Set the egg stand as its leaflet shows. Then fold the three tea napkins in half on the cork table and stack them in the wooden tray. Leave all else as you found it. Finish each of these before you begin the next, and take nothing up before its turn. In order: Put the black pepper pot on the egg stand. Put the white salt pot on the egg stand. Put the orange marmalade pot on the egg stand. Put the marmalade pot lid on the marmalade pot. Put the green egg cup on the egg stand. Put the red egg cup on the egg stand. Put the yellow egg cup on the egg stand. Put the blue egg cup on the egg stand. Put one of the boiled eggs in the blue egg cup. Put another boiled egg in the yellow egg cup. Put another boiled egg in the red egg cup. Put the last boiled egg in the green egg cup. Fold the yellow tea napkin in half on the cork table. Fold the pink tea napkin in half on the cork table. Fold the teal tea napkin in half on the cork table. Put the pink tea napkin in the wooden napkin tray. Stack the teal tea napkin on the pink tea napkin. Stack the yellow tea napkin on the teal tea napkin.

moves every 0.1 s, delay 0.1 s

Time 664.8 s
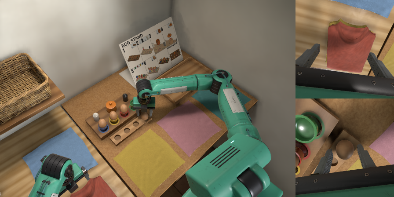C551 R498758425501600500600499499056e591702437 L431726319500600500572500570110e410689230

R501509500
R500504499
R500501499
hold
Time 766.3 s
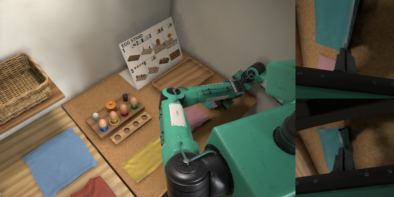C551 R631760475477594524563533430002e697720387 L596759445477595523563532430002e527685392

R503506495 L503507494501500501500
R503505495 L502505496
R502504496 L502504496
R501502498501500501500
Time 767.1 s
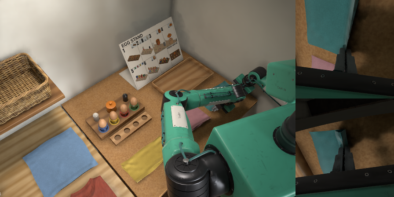C551 R633765473476594525563534430002e699720384 L598764442476594524563534430002e529687391

R500498499500500500515 L499499499500500500515
R500496498500500500528e498502500 L499497499500500500528
R500495498 L500496498
R500494497500500500509 L501494497500500500508
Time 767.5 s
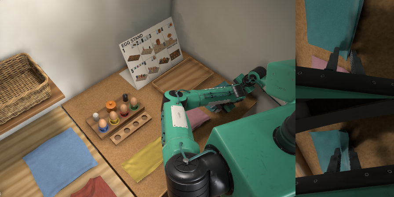C551 R633764473476594524563534430029e699720384 L598763443476594524563534430030e529687391

R502491497 L501491497
R502489497 L501489498
R501487498498500498500 L500487498498500498500
R499486499496500496500 L500486498496500496500
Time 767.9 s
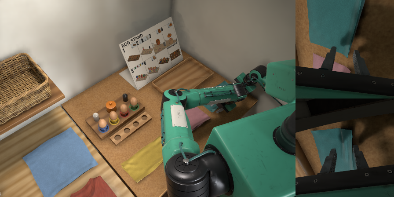C551 R634761472476594524563534430038e700720384 L598760442476594524563534430038e529686392

R499487499495500495500 L499488499495500495500
R499491499495500495500 L499491499495500495500
R500495499
L500497499
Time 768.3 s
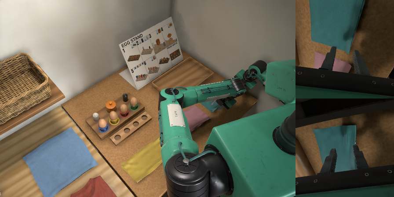C551 R634757472482597518565525428038e699717389 L598756442482597518565525428038e526685392

hold
hold
R495498495 L494500495
R490499490499500499500e494505499 L488500490500500499500
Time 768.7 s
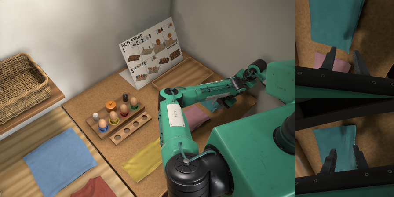C551 R634756472483597518565524428038e698717389 L599755442483597517565524428038e525685392

R482499483e491508498 L480500483499501499500
R476500477499501499497e489510497 L474500478498501499497e468500497
R470500471498502498497e487511497 L466500472498501499500e460500495
R466500467e484512497 L462500468498501498497e454502491
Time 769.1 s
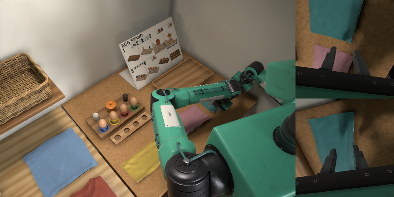C551 R627757466484597516565523427036e696720388 L591756436484597516565523427037e515685391

R462500464498501498500e481514497 L458501466498501498500e451503487
R461501463498501498500e482510500 L457501465497502498500e452502485
R461500463498502499500e487503507 L458500465497502499500e453500482
R461500463497502499497e491496514 L458500465497501499497e454499480
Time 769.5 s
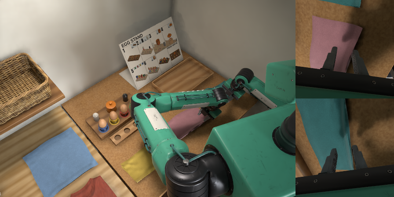C551 R611757450488598514564518425035e688725387 L573756420488598513563518425034e490686384

R462500464497501499500e489495518 L458501465497501499500e454499477
R463501464497501498500e488493521 L458501465497502499500e455497475
R465501466e487492522 L460501467498502499500e459496474
R469501470498501499500e484496517 L464501470498501499500e463496474
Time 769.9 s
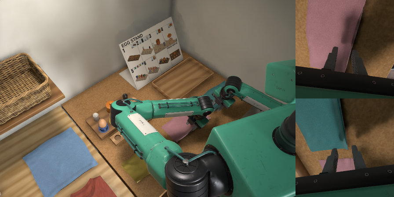C551 R597758437490599511563515423032e685723393 L558757408489599511562515423031e476685376

R475505476497501499500e483499513 L470504474497500498500e469497476
R482510482497501498500e486499511 L477506480497500498500
R491514491497501498500e491499507 L486511488497501498500
R497515496498500498500 L495515494498501498500
